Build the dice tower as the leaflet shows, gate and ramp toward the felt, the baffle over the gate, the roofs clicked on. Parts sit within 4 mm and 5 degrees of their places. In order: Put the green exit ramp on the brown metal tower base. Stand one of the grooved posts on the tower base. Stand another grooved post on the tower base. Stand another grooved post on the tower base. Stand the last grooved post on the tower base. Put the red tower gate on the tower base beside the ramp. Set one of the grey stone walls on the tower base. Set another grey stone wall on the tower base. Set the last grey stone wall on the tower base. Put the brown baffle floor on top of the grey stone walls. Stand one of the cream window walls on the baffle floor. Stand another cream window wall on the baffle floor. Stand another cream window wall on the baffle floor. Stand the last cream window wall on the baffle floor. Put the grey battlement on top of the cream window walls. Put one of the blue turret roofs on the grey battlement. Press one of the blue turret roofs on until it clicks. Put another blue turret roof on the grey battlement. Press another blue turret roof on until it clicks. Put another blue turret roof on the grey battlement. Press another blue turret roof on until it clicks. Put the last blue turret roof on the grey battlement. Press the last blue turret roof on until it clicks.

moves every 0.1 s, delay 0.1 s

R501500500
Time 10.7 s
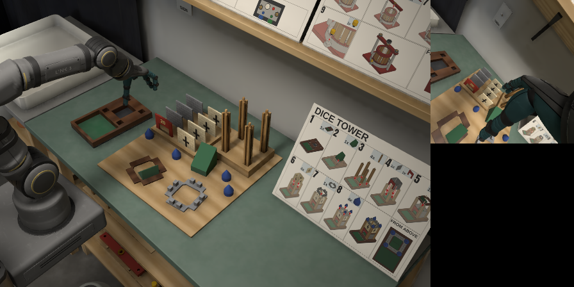C543 R447706522500600500567500574081t513490603i518589604m503590605e376655446

R501497500
R501490500e500491500
R501481500e500482500
R501475501e500474500
R501475500e500472500
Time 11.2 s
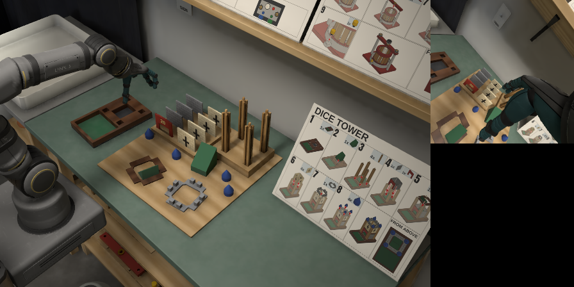C543 R447703522500600500567500574081t513490603i518589604m503590605e375651446

R501481500e500479500
hold
hold
hold
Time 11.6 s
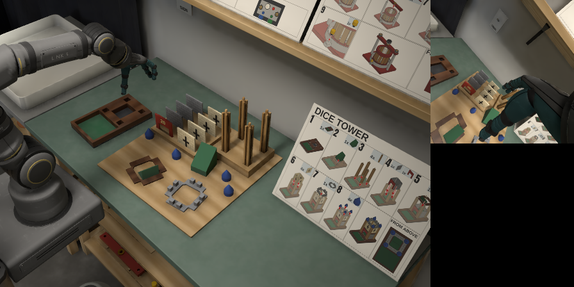C543 R447697522500600500567500574081t513490603i518589604m503590605e376646446

hold
B500503499
B498515495
B497531489
B496545484
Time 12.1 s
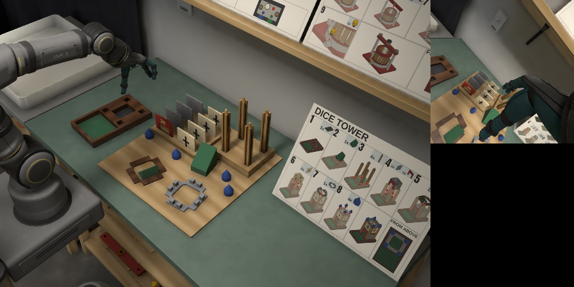C543 R445697523500600500568500573081t513490603i518589604m503590605e371646449

B496551482
B495547483
B496535487
B498518493
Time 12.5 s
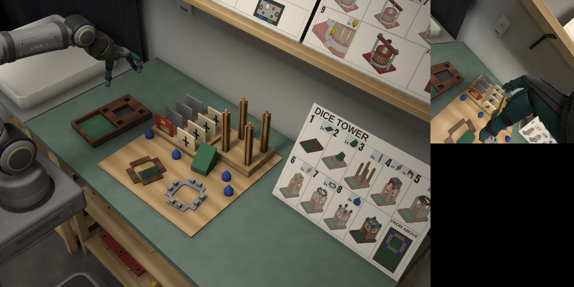C543 R433697532500600500571500570081t513490603i518589604m503590605e357646460

R504500498
hold
hold
hold
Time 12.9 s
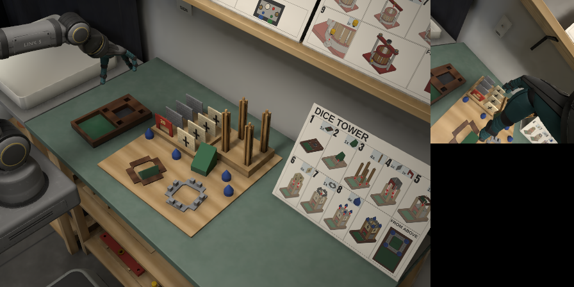C543 R432697532500600500572500570081t513490603i518589604m503590605e356646461

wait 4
Ri501500500m501500500
Ri502500500
Rm502500500
hold
hold
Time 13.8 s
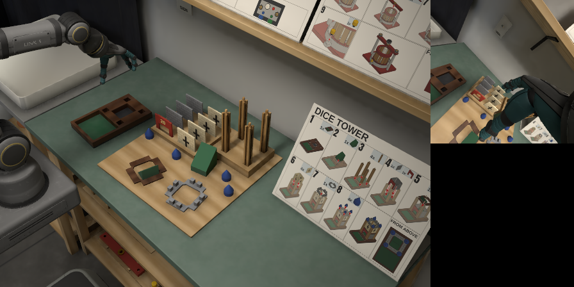C543 R432697533500600500572500570081t513490603i520589604m505590605e356646461

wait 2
R510505499500503500500t500502501i500495501m500498500
R521512497500507500500t500504501m500495500
R536521495500514500500t500505501
R547529493500521500500t500510502i500495501m500495500
R557535492500528500500t500501500i501500500m500499500
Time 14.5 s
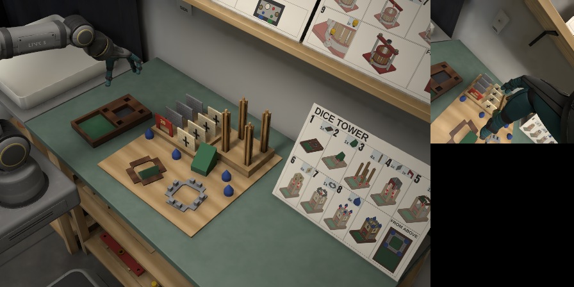C543 R439701532500600500578500563079t513493604i520584605m505585605e360644466

R562539491500533500500t500506502i500497501m500495501
R563540491500536500500t500497500i500502500m500501500
R561541491500537499500m500501500
R559541492500537499500i500502499
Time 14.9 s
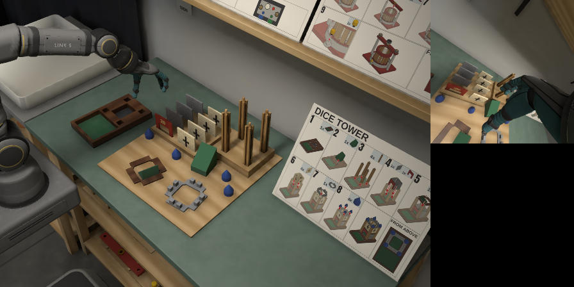C543 R457713529499600500595501532073t513497605i520583606m505583606e373644478

R558542492500538499500
R557545492500538499500
R556548492500538499500
R553552492500536498500
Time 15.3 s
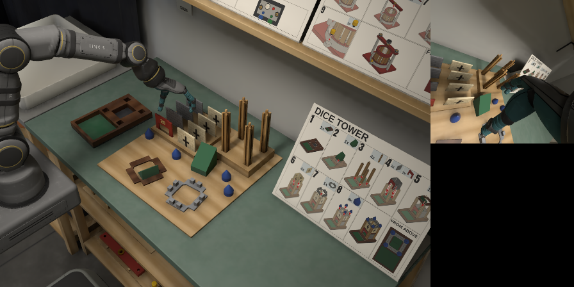C543 R478728526498600500599502486077t513494605i520584605m505584605e391650489

R548554493500533498500
R537552494499527498500
R526548496500521499500
R514538498500514499500
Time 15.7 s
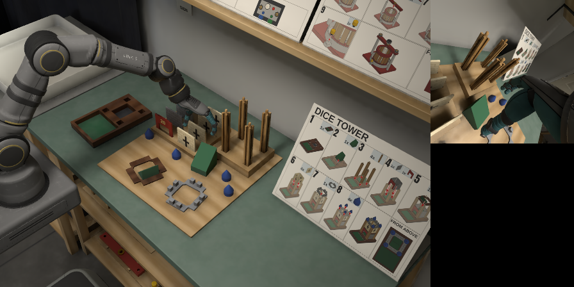C543 R490743524499600500590501457077t513494605i520584605m505584605e405662500

R507528499500508499500
R502517500
hold
hold
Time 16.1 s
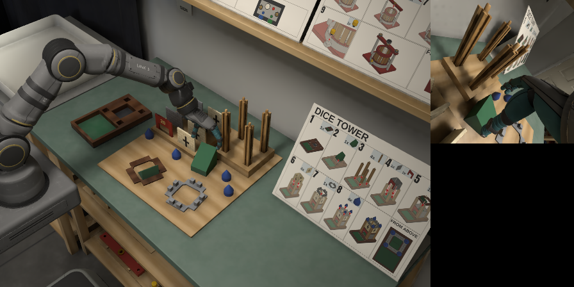C543 R493752524500600500586500449077t513494605i520584605m505584605e408667504

hold
hold
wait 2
R499508499t500504500i500494500m500495500
R499516498
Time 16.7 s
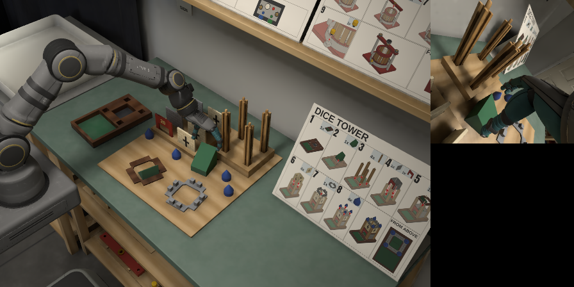C543 R493754524500600500586500449072t513496605i520581605m505582605e408667504

R499526498t500504500i500495500
R499530499t500503500i500495500m500495500
R499528500t500503500i500494500m500495500
R500522500t500503500i500494500m500495500
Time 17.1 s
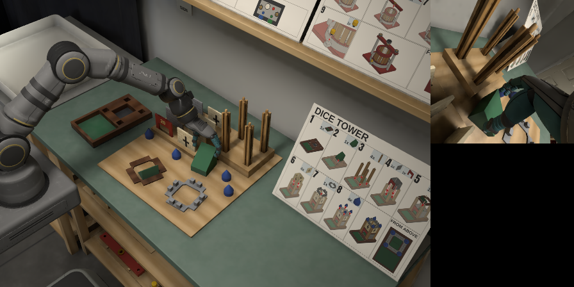C543 R492762523500600500586500449063t513500605i520575605m505577605e410671506

R500513500t500503500i500495500m500495500
Rt500503500i500494500m500495500
R500502500t500503500i500500501m500495500
Rt500503500i500501500m500495500
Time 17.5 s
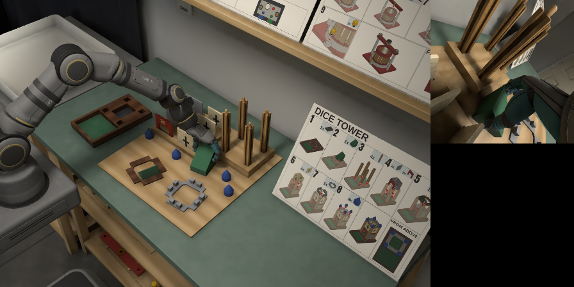C543 R492765523500600500586500449055t513503605i520570605m505571605e410672507

Rt500498500i500502500m500495500
Rt500505500i500496499m500497499
Rt500514500i499492500m500494499
Rt501523498i499489499m500492498
Rt501521498m500491498
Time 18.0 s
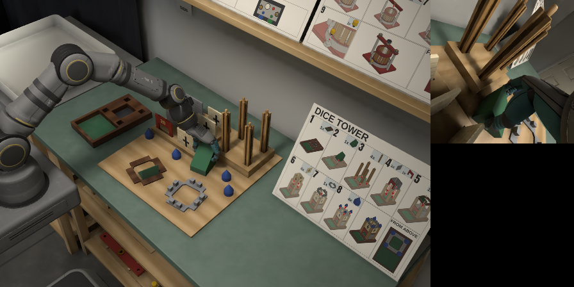C543 R492765523500600500586500449051t513505605i520569605m505569605e411672507

Rt501521498i500489499m500489498
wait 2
R500496500
R500490500
R500480500500501500500
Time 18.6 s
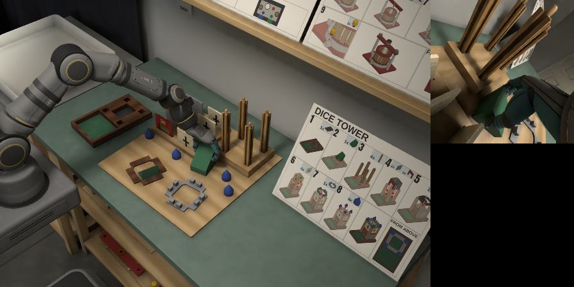C543 R492764523500600500586500449051t513505605i520568605m506569605e410672507

R498469502500502500500
R493454507500503500500
R485443513500503500500
R474438523500504500500
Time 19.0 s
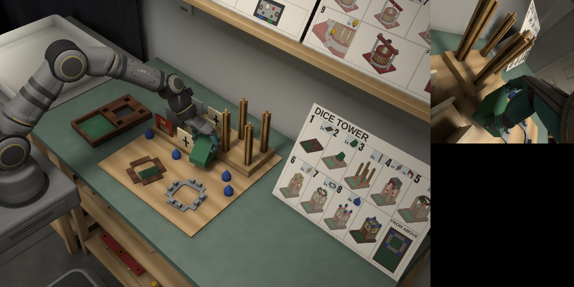C543 R490750526500600500584500446051t513505605i521568605m506569605e406666505

R464441532500505500500
R455450541500506500500
R448460547500507500500
R443473552500507501500
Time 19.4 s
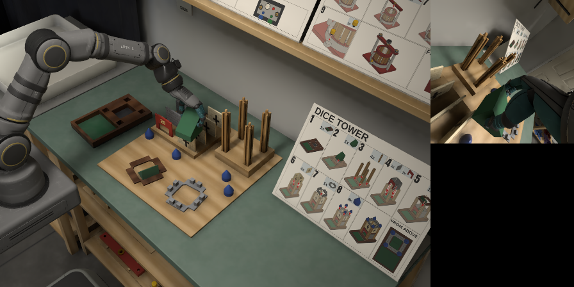C543 R478735537501600500581500442051t513505605i521568605m506569605e397659505

R440484555500508501500
R439495556499508501500
R439503556499508500500
R439511555499507500500
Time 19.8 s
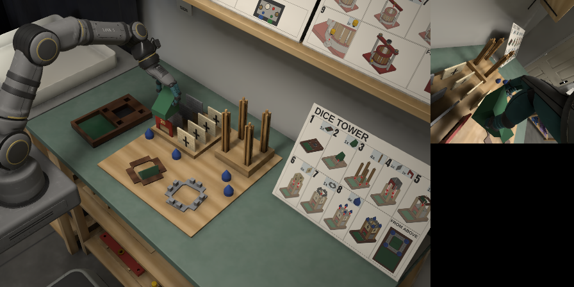C543 R456732557501600500575499434051t513505605i521568605m506569605e390660511

R440518554500507500500e489520529
R441524552500507501500e491526531
R443529551500506501500t502521498i498490499
R446535548500506500500
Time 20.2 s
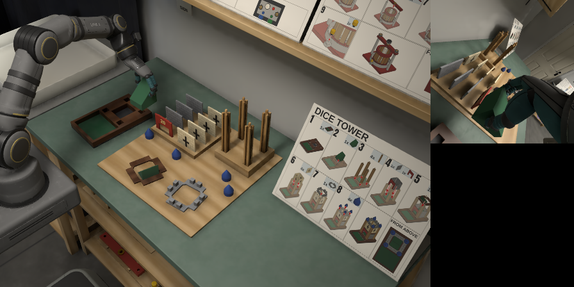C543 R440738572500600500571499429051t513505605i520568605m506569605e387667521

R450539545500505500500
R459540537501504500500
R468538528501503500500
R480532517
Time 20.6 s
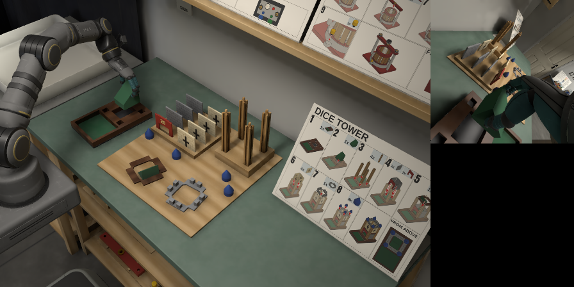C543 R425751585501600500567499426051t514505605i519568605m506569605e383681531

R489526509
R497516503500501501500
hold
hold
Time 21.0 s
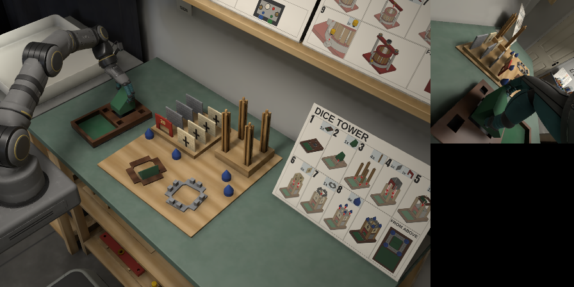C543 R422758587500600500566500425051t514505605i519568605m506569605e383686534

hold
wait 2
Rt500521498i500489499
hold
R500499500
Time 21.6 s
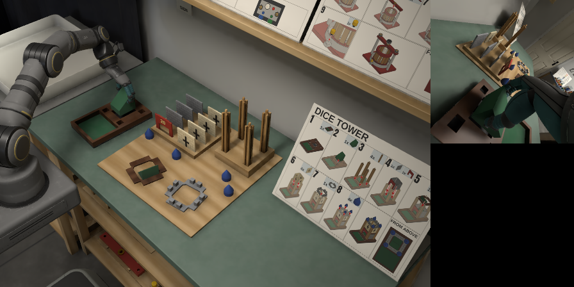C543 R422758587500600500566500425051t513505605i520568605m506569605e383686534

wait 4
R501499499
hold
R502499498
hold
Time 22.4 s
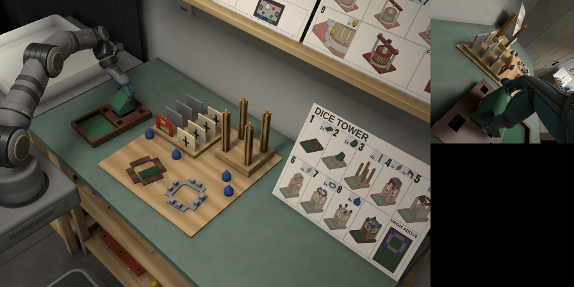C543 R422758587500600500566500425051t513505605i520568605m506569605e383686534

hold
hold
hold
R500499499503500500500
R500500496509501500500
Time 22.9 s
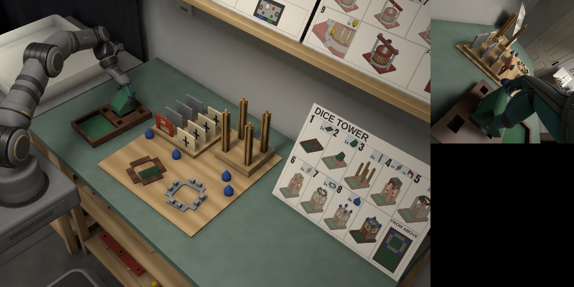C543 R422758587500600500566500425051t513505605i520568605m506569605e383686533

R500501495511502500500
R501503495
R501504497
R501504499
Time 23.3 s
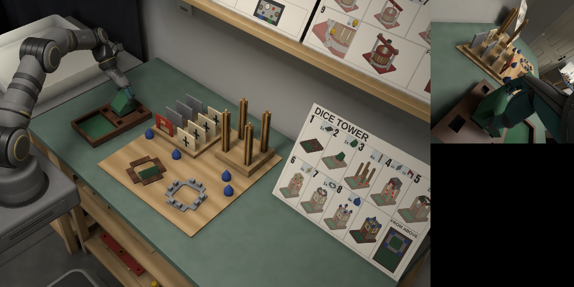C543 R422759586500600509565507424051t513505605i520568605m506569605e383680531

R500502498
R500501496
R500500496
R501500497
